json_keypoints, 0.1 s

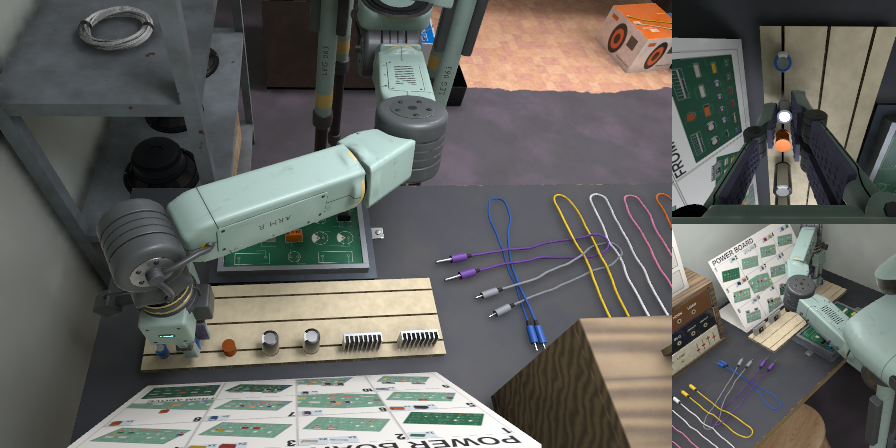R 829 -193 55, -1 1 -100, -97 -26 1, 13. Base. Camera 1051 11 694, -59 -5 -81, -18 98 6
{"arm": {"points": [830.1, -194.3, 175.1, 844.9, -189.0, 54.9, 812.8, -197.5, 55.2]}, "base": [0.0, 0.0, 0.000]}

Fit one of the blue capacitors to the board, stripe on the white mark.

{"arm": {"points": [801.5, -181.4, 203.1, 810.0, -177.7, 83.0, 790.6, -182.8, 83.2]}, "base": [-0.3, 0.1, 0.000]}
